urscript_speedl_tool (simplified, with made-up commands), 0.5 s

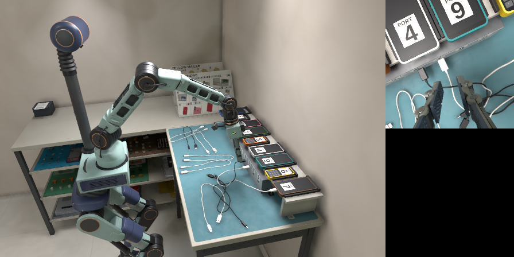R 189 745 1054, 21 98 0, 2 0 -100, 28. Base. Camera 871, -2 49 87, 100 4 0

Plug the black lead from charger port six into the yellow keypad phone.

speedl(in_tool([-0.018, 0.206, 0.016, -0.18, 0.09, 0.74]), a=5)
rq_move(203)
set_base([0.000, 0.000, 0.000])
